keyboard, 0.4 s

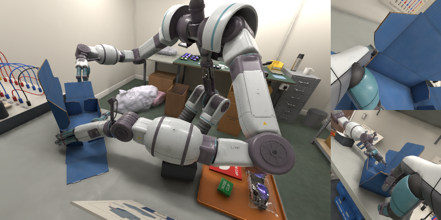R -452 378 855, 12 88 -46, 23 -47 -85, 31, tips 21 32 153, 30 83 155, 5 83 154. L -311 421 530, -50 37 79, 77 -24 60, 119, tips 22 45 129, 30 -161 130, 6 -176 138. Base. Camera 491, 5 51 86, 100 -9 0

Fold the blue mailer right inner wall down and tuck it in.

R> d12 r21 s31 k2 q2 x1 middle 1 0 1
